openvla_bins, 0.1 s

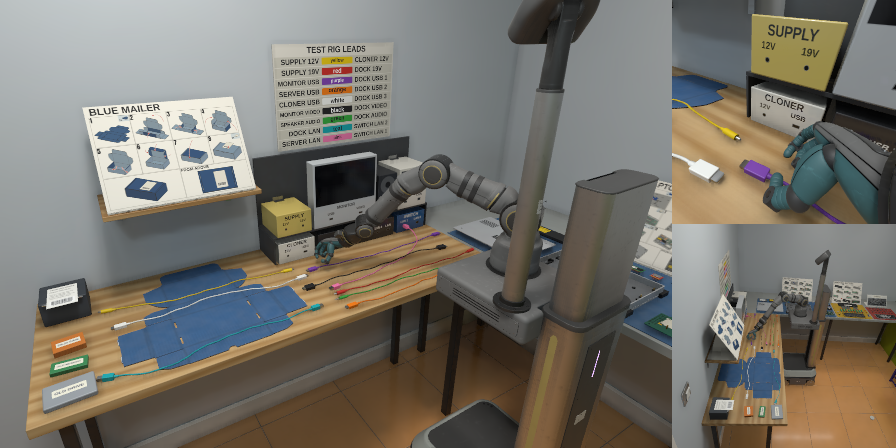R -60 131 1529, -48 88 4, -54 -33 77, 14, tips 14 21 91, 14 58 91, 5 36 62. Base. Camera 753, -1 -92 -40

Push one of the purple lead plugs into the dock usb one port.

124 132 127 128 128 128 46 128 128 128 128 128 128 128 128 128 128 128 128
